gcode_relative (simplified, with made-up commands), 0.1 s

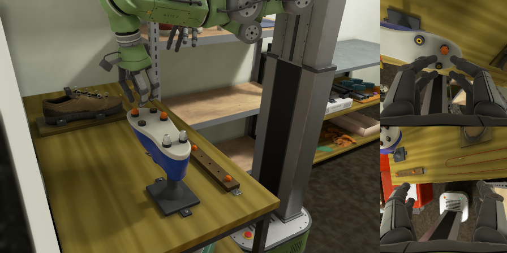R 345 -164 267, 37 32 -87, 0 -94 -34, 126, tips 18 -74 147, 18 74 147, -18 74 147, -18 -74 147. L 618 142 218, -15 -5 -99, 30 -96 1, 24, tips 18 20 147, 18 -20 146, -18 -19 146, -18 19 146. Base. Camera 872 879 538, -43 -77 -47, -88 47 2

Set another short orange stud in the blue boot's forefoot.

T2 G91 G1 X-18.5 Y-0.7 Z6.5 A0.0 B-0.1 C7.2 S23.7
